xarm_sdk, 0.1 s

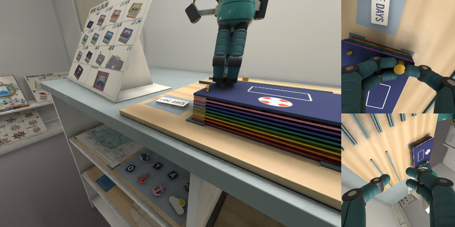R 517 -361 1017, -6 59 -80, -73 52 44, 27, tips 0 -23 145, 12 22 146, -12 21 146. L 474 -19 838, 0 -1 -100, 99 -17 0, 11, tips 0 18 130, 12 -11 132, -12 -8 131. Base. Head 13 25. Camera 179 21 898, 88 21 -42, 23 -97 0
right.set_servo_cartesian([516.6, -360.8, 1016.5, 151.1, 23.6, -138.2])
right.set_gripper_position(183)
right.move_thumb(0.0, -22.8, 145.3)
right.move_index(11.5, 21.6, 146.4)
right.move_middle(-11.5, 21.4, 146.2)
left.set_servo_cartesian([473.9, -18.8, 838.5, -179.8, 0.4, 80.1])
left.set_gripper_position(72)
left.move_thumb(0.0, 18.4, 129.8)
left.move_index(11.5, -10.6, 131.6)
left.move_middle(-11.5, -8.0, 131.0)
base.move(0.0, 0.0, 0.0)
head.move(13.3, 24.9)

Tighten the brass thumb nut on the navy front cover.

right.set_servo_cartesian([516.8, -360.9, 1016.4, 151.1, 23.6, -138.2])
right.set_gripper_position(181)
right.move_thumb(0.0, -22.9, 145.0)
right.move_index(11.5, 21.7, 146.3)
right.move_middle(-11.5, 21.5, 146.2)
left.set_servo_cartesian([474.9, -18.5, 837.5, -180.2, 0.1, 53.1])
left.set_gripper_position(0)
left.move_thumb(0.0, 9.8, 125.6)
left.move_index(11.5, -1.2, 127.1)
left.move_middle(-11.5, -2.7, 127.0)
base.move(0.0, -0.1, 0.0)
